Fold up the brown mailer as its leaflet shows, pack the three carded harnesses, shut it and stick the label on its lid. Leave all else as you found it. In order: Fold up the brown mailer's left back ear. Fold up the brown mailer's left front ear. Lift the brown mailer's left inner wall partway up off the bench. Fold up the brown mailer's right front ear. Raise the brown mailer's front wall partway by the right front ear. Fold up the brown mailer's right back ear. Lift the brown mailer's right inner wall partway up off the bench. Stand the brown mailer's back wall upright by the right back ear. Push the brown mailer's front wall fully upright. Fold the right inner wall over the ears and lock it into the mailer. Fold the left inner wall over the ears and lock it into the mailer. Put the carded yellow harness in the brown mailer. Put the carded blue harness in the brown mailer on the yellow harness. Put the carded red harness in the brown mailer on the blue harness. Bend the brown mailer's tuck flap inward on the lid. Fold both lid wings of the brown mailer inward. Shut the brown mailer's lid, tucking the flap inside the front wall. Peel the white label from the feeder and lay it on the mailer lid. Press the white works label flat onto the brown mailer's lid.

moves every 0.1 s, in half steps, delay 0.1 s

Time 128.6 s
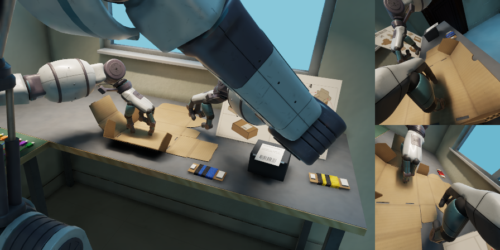C526 R519637517494600508440490579026t524526633i525591635m508554593e566571385 L460643509500600501402500518033t522478653i521406654m509444579e350586447

Li501503500m500501503
Lm500500503
R501506502 Lt500497500
Lm500500502
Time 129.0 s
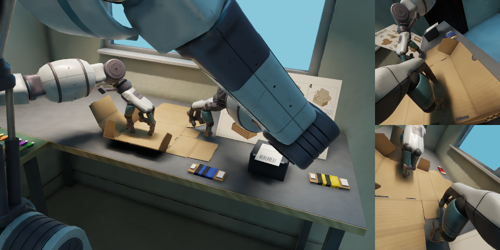C526 R519642517494599509441490580026t524526633i525591635m508554593e564573385 L460643509500600501402500518032t522478653i521406654m508445583e350586447

Lt500496500
R500514506
R497528511498498501500 Lt500495500m500500499
R496538516498496501500 Li501504500
R494540518500494500500
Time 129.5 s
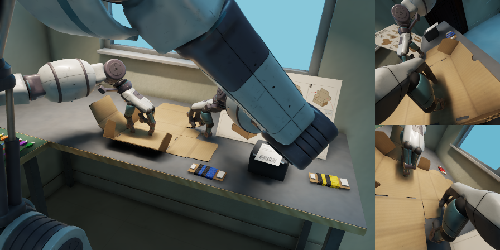C526 R519644518494599508440490580026t524526633i525591635m508554593e563574386 L460643509500600501402500518032t522478653i521406654m508445585e350586447

R490532515 Lm500500499
R483520513
R474520511
R470518512
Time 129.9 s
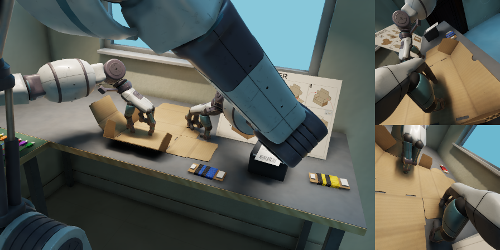C526 R518647520495600508438490578026t524526632i525591635m508554593e560575389 L460643509500600501402500518032t522478653i521406654m509445583e350586447

R476518511
hold
R484520509501500504500t504501501
Lt500495500i500502500m500500501
